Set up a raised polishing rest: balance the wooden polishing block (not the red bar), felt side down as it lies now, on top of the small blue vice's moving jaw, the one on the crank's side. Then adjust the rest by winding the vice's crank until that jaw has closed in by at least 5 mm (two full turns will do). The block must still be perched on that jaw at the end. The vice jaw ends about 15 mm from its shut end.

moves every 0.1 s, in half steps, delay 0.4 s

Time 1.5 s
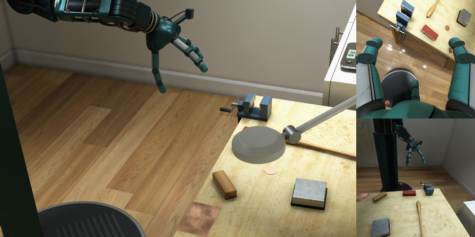C532 R495679603554582481462503407148t500416653i573542653m427542653e395626618

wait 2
R500498500e500508500
Re498516501
Re498524501
Re498528501
Re500534500
Re500538500
Re502540499
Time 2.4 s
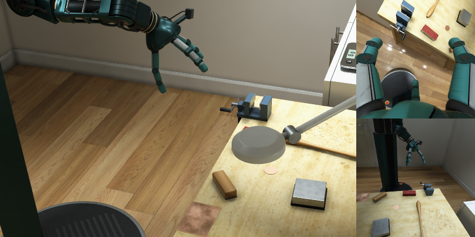C532 R495679603554582481463503407148t500416653i573542653m427542653e395629618

Re504540499
Re506540498
Re506540498
Re506536498
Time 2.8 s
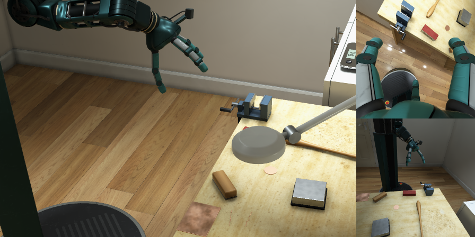C532 R495679603554582481462503407148t500416653i573542653m427542653e395637618

Re506530498
R500502500e506524498
Re504518499
hold
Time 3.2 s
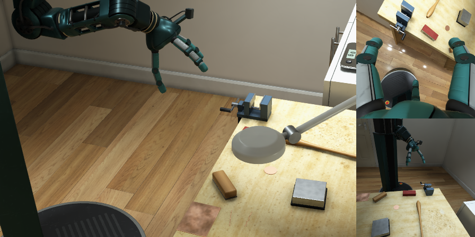C532 R495679603554582481463503407148t500416653i573542653m427542653e396645618

hold
hold
hold
R499502496497496500500
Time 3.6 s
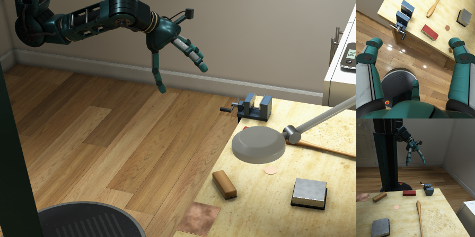C532 R495679603553582481463503407148t500416653i573542653m427542653e397649618

R500506490493490500500
R503510483487484499500
R502512476483478500500
R503514470478472501500
R505514469477470502500
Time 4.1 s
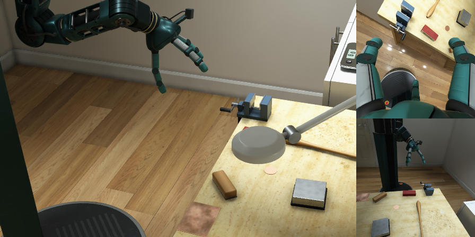C532 R495679603554582481465502407148t500416653i573542653m427542653e398649618

R503516470477470502500
R502516469477470502500
R501516467477470502500
R504514468478470501500
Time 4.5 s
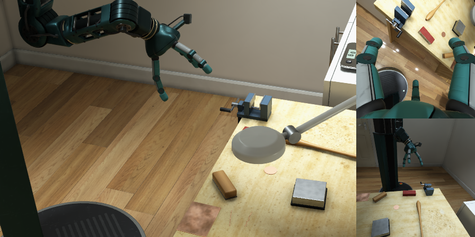C532 R496682597558579480482488402148t500416653i573542653m427542653e401649617

R504514468476470500500
R504514468476470500500
R502516469477472502500
R502516469477472502500
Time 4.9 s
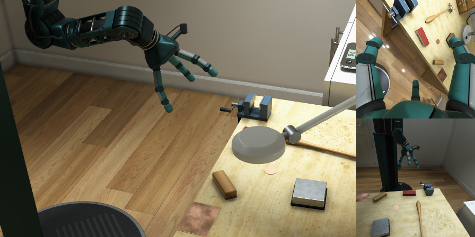C532 R497685591561577480502473404148t500416653i573542653m427542653e404649616

R504514468476470500500
R504514468477470502500
R504514468478470501500
R504516468477470499500
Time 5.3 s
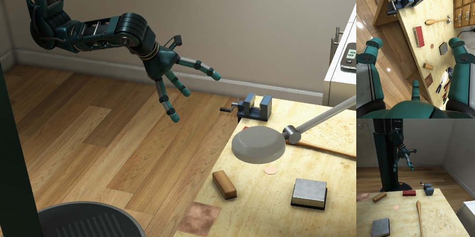C532 R497689583566573481525455414148t500416653i573542653m427542653e409649613

R502516469476470500500
R503514470477470502500
R504514468477472502500
R504514468476472500500
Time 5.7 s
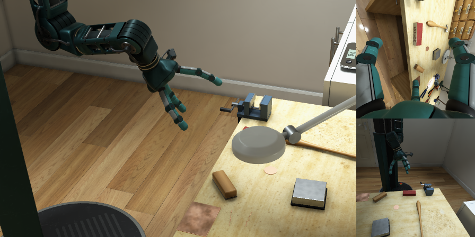C532 R498692576570570485543442431148t500416653i573542653m427542653e412649610

R504510468476470500500
R503508466477470502500
R504504465477470502500
R506500464477470499500
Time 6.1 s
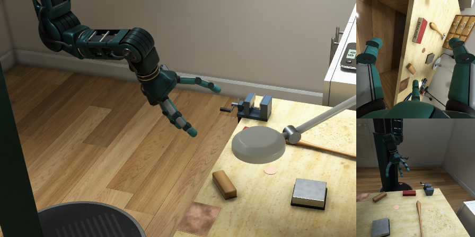C532 R499695570572568488556433451148t500416653i573542653m427542653e415649608

R506498461477470499500
R505496462477472502500
R505496462477472502500
R506496461476470500500
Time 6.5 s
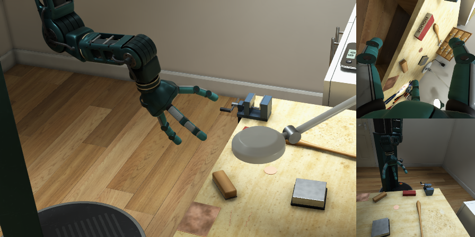C532 R500696563574567493564427477148t500416653i573542653m427542653e418648605

R506496464476470500500
R505496462476470500500
R505496462478470501500
R506496464478472501500
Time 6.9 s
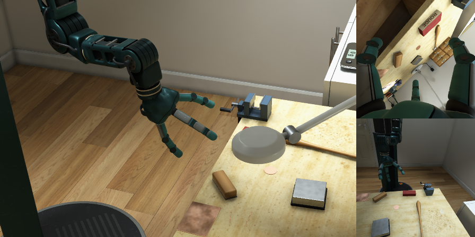C532 R501696554575566499566426509148t500416653i573542653m427542653e422647600

R506496464476472500500
R505496462476470500500
R505496462477470502500
R506496461476472500500
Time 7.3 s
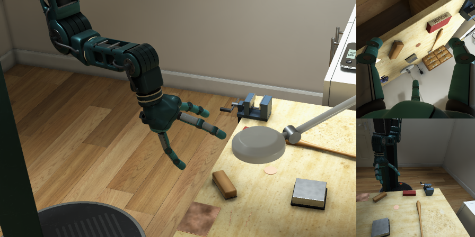C532 R502695547574567504562429533148t500416653i573542653m427542653e424646597

R506498464476472500500
R506498464478470501500
R509504469478470501500
R516512474476470500500
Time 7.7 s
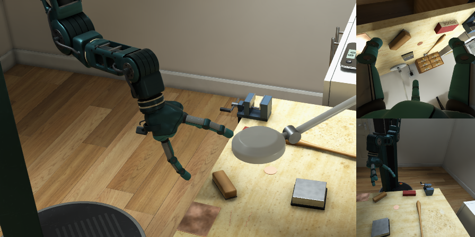C532 R503694539572568509552437558148t500416653i573542653m427542653e426644593

R523526488476472500500
R530534498478474501500
R528536505483478500500
R522528504487484499500
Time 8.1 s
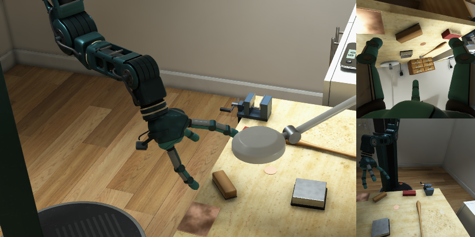C532 R505695530569571514534451580148t500416653i573542653m427542653e430641587

R512518503493492500500
R504506502497496500500
R501502502
hold
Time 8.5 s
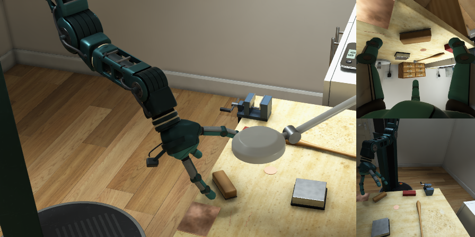C532 R511702530566573516518464591148t500416653i573542653m427542653e433639585

hold
hold
R505510504t500505500i495497500m505497500
R513520508t500511500i491495500m509495500
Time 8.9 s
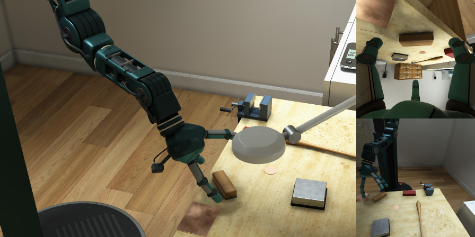C532 R512704530566573516515466593148t500416653i573542653m427542653e434639584

R519526509t500511500i490494500m510494500
R520530508t500509500i491495500m509495500
R518528504t500506500i491495500m509495500
R515522504t500505500i491495500m509495500
R511512502t500505500i491495500m509495500
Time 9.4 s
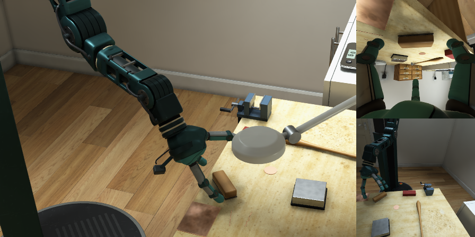C532 R514706531566573517515466593135t500424653i566538653m434538653e436638583

R506506501t500507500i491495500m509495500
R500504500t500508500i490495500m510495500
Rt500508500i490494500m510494500
Rt500508500i496498500m504498500
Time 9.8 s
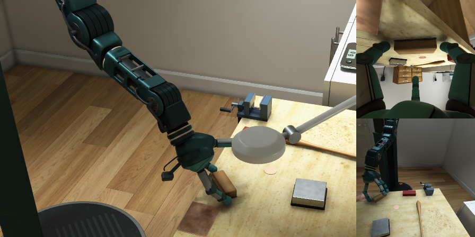C532 R518712532566573517515465593115t500432653i556532653m444532653e440635581

Rt500496500i502501500m504498500
Rt500507500i489494499m510494499
R500496500t500522498i470483493m527484492
R501492502t500538493i455474482m540477481
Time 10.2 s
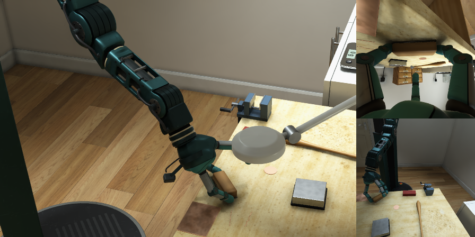C532 R518712532566573516515466593094t500439653i547527653m455526653e441634580

R501478502t500540491i454474479m534481481
R498468501t500545489i451472477m521488488
R500460500t500542490i453473478m503498501
R500458500t500536493i457475483m492505509
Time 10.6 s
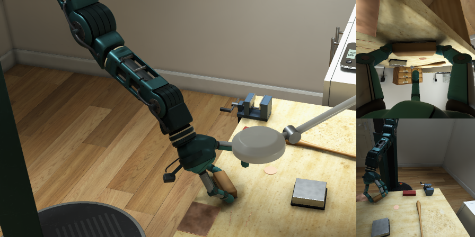C532 R518712532566573516515466593077t500441653i545526653m475514649e441634581

R500464500t500531495i462478488m487508511
R500476500t500527496i467481490m487507508
R500486500t500525497i470483492m491505504
Rt500524497i471483492
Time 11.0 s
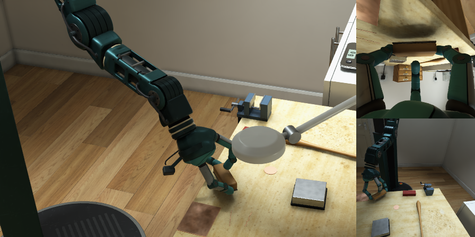C532 R518705532566574516516466593057t500442652i545526652m500500637e438637584

R500498500t500525497i470483492m499501500
Rt500528496i466481490m503498498
Rt500530496i465480489m505497497
Ri464480489
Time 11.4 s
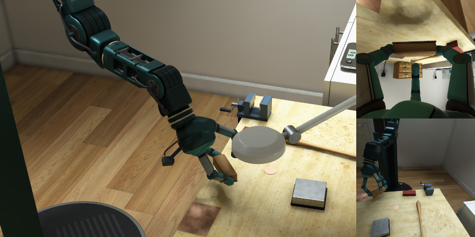C532 R518700532566574516515466593068t500442652i545526653m486508646e437638584

R501498502i465480489m502499499
R504494512500504500500
R505490528498508501500t500529496m499501501
R513482552498512501500i466481490
R519474575500516500500
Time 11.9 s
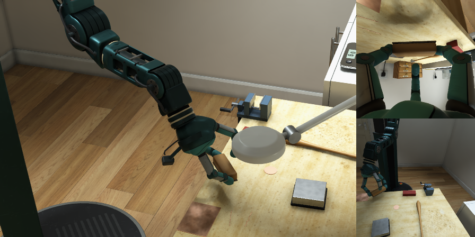C532 R518700532566573516515466593065t500442652i545526653m489506644e437638584

R524472589500518500500
R526472595500522500500t500528496i467481490m499501500
R527478599500524500500
R528486601500526500500
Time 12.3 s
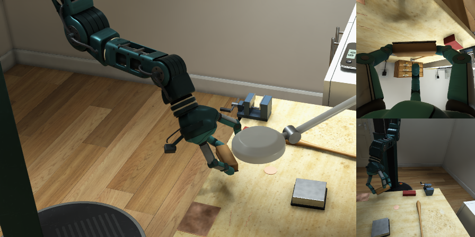C532 R521697540566574511522466592066t500442652i545526653m489507645e436640590

R529494602502526499500
R530498604502528499500
R530500604501528502500
R530498604501528502500
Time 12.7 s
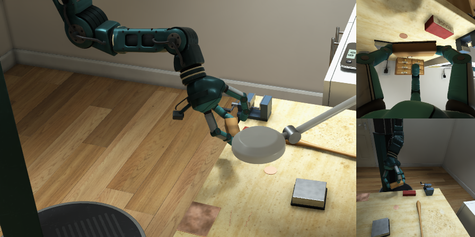C532 R526692560567574499538467587066t500442652i545526653m488507645e433644602

R529498602500528500500
R528500601500526500500
R525504590501522502500
R522506575503518500500
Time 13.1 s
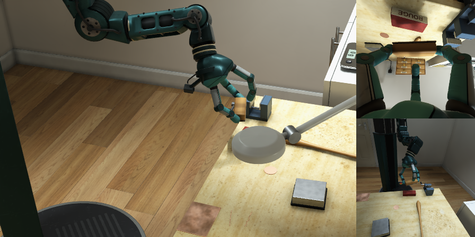C532 R532691583565574485555467577067t500442652i545526653m487507645e438643610

R515508556502512499500
R511510536500508500500
R506508518
R503502508
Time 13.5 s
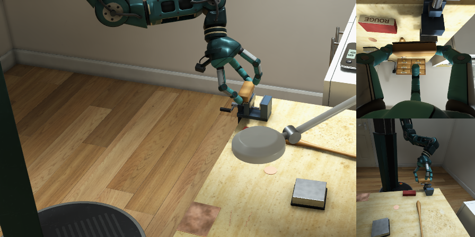C532 R538692603561574473569468565067t500442652i545526653m487507645e448638620

hold
hold
hold
R501508502502500499500
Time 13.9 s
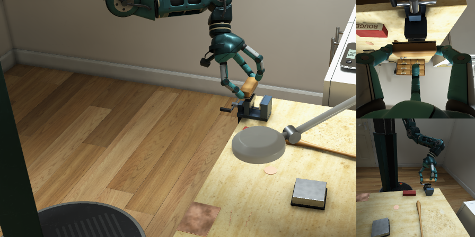C532 R540693610560574469572467561067t500442652i545526653m487507645e455634625

R501516502503500498500
R501520502
R500520500500500497500
R502514499
R500510500
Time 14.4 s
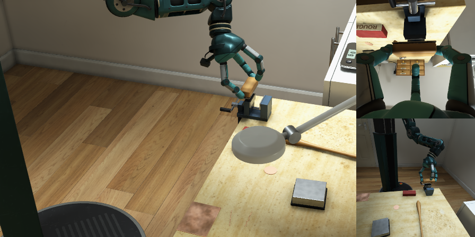C532 R540694610560574470572467561067t500442652i545526653m487507645e455634625

hold
hold
R500502500t500522498i474485494m501500500
Rt500507500i491495499
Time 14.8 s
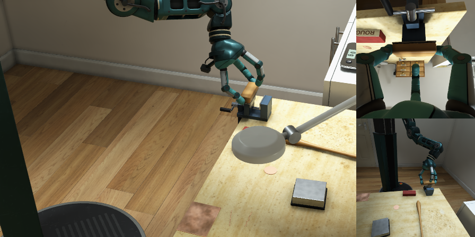C532 R541698610561573471571465561067t500442652i545526653m487507645e455633625

Rt500499500i501500500m499500500
Rt500499500m498501500
Rt500498500i501500500m497502500
Rt500498500i501501500
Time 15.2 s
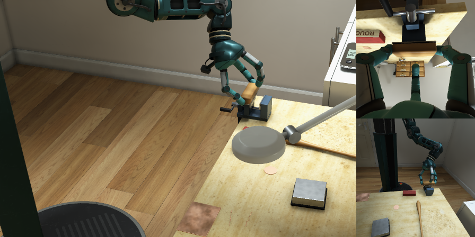C532 R541698610561573471571465561067t500442652i545526653m488507645e455633625

Rt500495500i504502500m492505502
Rt500490500i510506500m479512506
Rt500487500i513507500m468518507
Rt500490500m466519505
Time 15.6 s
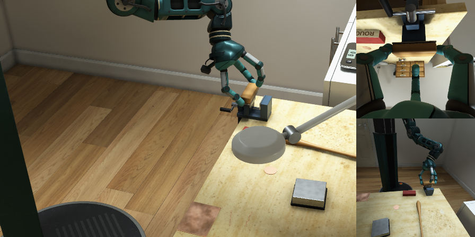C532 R541699610561573471571465561072t500439652i547527652m486508645e455633625

R500498500t500497500i504502500m475514502
R498492501t500502500i500500499m486508500
R494484502t500504501i499499500
R489472505t500504500m497502500
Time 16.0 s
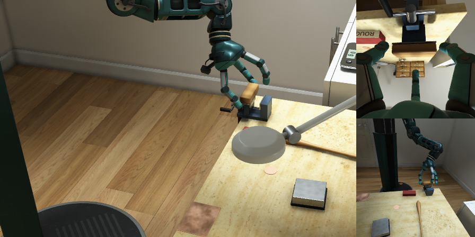C532 R541699610561573471571465561113t500425652i559534653m456526652e455633625

R483464507t500504500
R476466508504504495500t500503500
R467474506509510491500
R459488508512518486500
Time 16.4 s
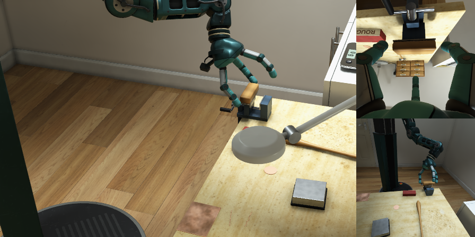C532 R539695611561573471571465561122t500428653i559534652m442534653e453635625

R453502509516522484500
R448512510519524482500
R448516510519526479500
R453524509519526479500
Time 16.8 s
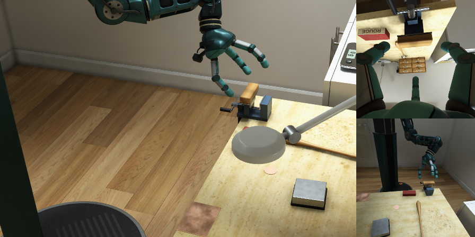C532 R534689612563572471572459556121t500431653i559534653m441534653e447638624

R459530508520526480500
R463538507520526480500
R463542507519526479500
R463542507519524479500
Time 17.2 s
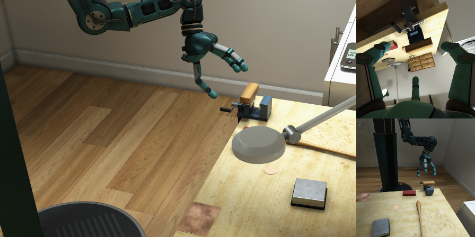C532 R523692614567566468574442535121t500431653i559534653m441534653e435644622

R465540506520524480500
R469534505517522483500
R475528506513516488500
R485518503509510491500
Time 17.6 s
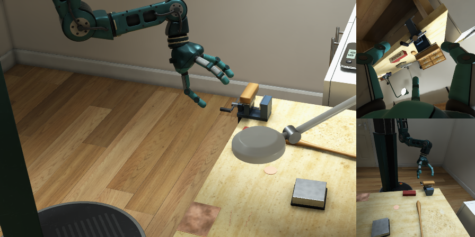C532 R514701616571560463567426508121t500431653i559534653m441534653e422648620

R493510500
R498502501
hold
hold
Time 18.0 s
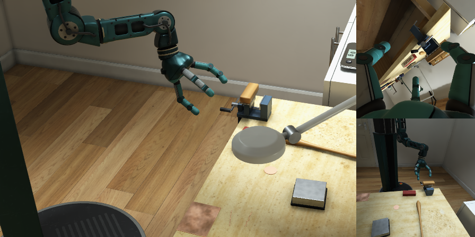C532 R509707617572557460559420493121t500431653i559534653m441534653e416649618

R500500500
Rt500501500
Rt500516505i495497503m505497503
Rt500543507i481489508m517490508
Rt500567501i466481509m532482509
Rt500578483i461478505m534480506
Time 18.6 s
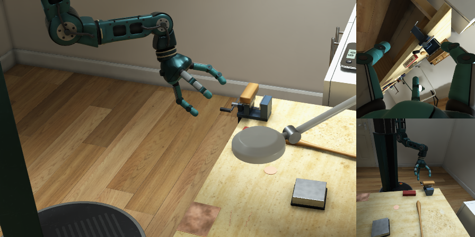C532 R508708617572556460559419492120t500431653i559534653m441534653e415649618

Rt500559477i476486502m528484502
hold
Rt500511492i494496499m505497500
Rt500501500i493496496m504497496
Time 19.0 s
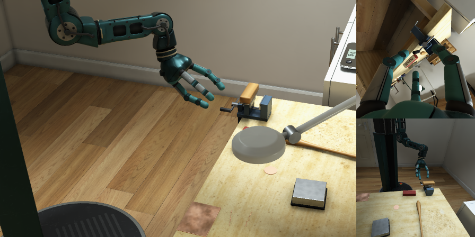C532 R508708617572556460559419492034t500500656i531518662m466519663e415649618

Rt500490506i492495485m506497484
Rt500476513i496498466m504498465
Rt500470514i505503458m499500457
Rt500479508i509505468m494503468
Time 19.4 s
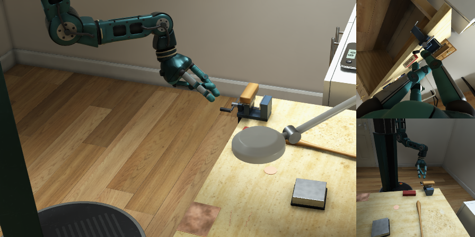C532 R508708617572556460559419492034t500531638i518511662m481511663e415649618

Rt500483508m496502481
Rt500490504i503502496m496502496
Rt500494502i501501498m498501498
R502500499t500496501
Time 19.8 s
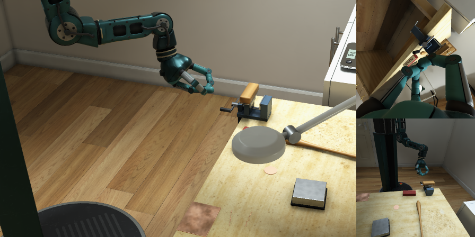C532 R508708617572556460559419492013t500510649i515509620m486508620e415649618

R511500495
R525500490
R538500485
R543500481
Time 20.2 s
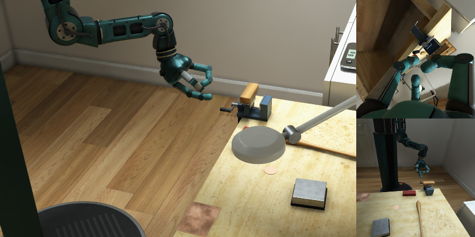C532 R508708617572556460559419492010t500500653i517510613m483510613e415649618

R538502480
R529506482
R515516479
R504526482
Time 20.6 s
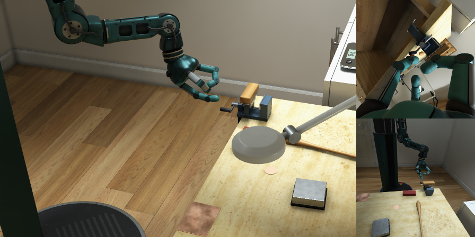C532 R514708614572556460559419492010t500500653i517510613m483510613e419648619

R496542488
R500556500
R511562526
R521552554
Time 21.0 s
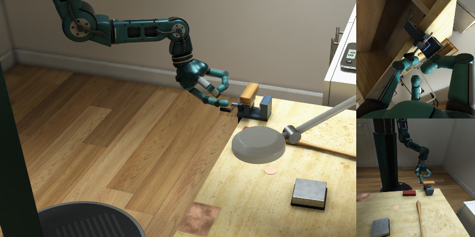C532 R519710610572556460559419492010t500500653i517510613m483510613e425647619

R527518569
R529480571
R520446552503500500500
R509424523
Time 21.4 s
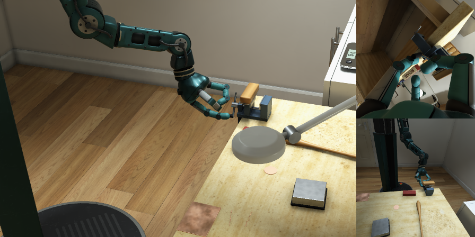C532 R521722613572556459558419492010t500500652i517510613m483510613e430646620

R492424481
R479440451t500502499
R471476429
R471514425t500502499
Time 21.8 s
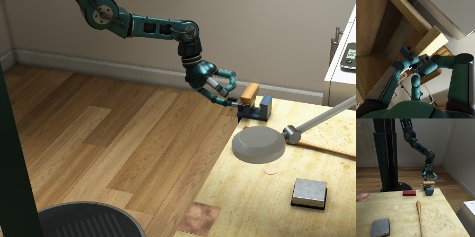C532 R526714626572557460559419491011t500498653i517510613m483510613e436643626

R476550443t500502499
R487574472
R504578512
R520564545t500499500
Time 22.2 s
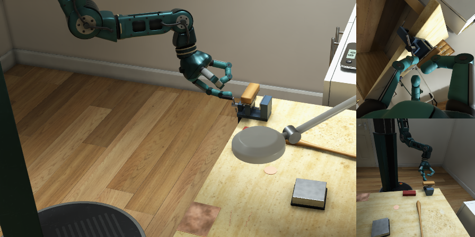C532 R521708613572557460559420491010t500500652i517510613m483510613e426647619

R529528568
R529492575t500498501
R523454560
R512428533
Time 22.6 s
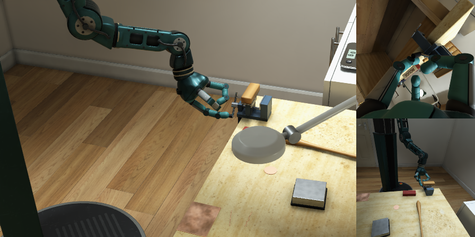C532 R520721612572556460558419491011t500502652i517510613m483510613e429646620

R497422492
R482432458
R474466433t500502499
R471502425
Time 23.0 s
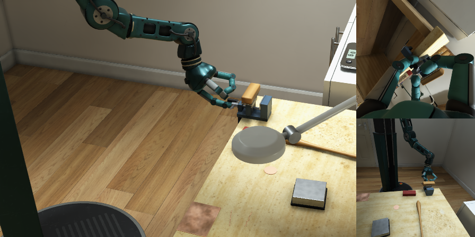C532 R526715626572557460558419491011t500498653i517510613m483510613e437643626

R476542439
R485568462
R500578500
R516570536
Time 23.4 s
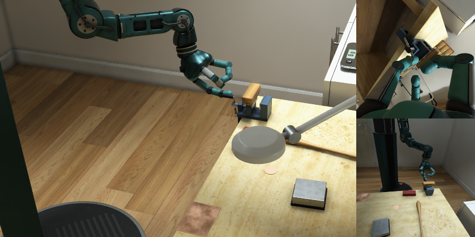C532 R521707614572557460559420491010t500500653i517510613m483510613e427647620

R527540565
R529504575
R525462566t500499500
R516434543
